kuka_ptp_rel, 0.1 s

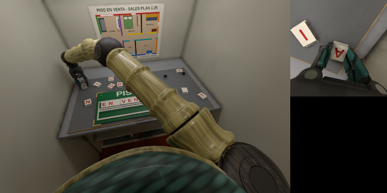R joints 103 -13 29 41 -28 -66 34, 960 132 35, 0 -1 -100, 5 100 -1, 44. Torso joints 632. Head -25 48. Camera 122 -33 649, 61 -28 -74, -42 -91 0

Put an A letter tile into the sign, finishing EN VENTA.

PTP_REL {A1 0.24, A2 0.03, A3 0.03, A4 0.13, A5 0.06, A6 -0.07, A7 -0.01}
GRIP(39.8)
